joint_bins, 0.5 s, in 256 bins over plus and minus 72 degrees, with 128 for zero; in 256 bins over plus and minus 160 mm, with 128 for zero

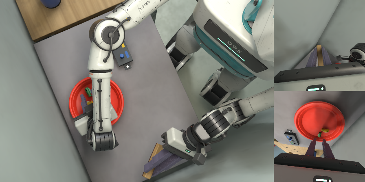R joints 96 11 -115 57 92 -108 -27, 526 -250 67, -23 -57 -79, 93 -36 0, 28. L joints 34 -13 -23 122 -14 -103 45, 559 65 209, 82 -11 -56, 21 -85 48, 21. Torso joints 298. Base. Camera 474 -67 1268, -6 -6 -100, -66 75 0

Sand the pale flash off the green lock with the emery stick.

126 129 128 128 127 130 129 56 128 128 128 128 128 128 128 0 128 128 128 128
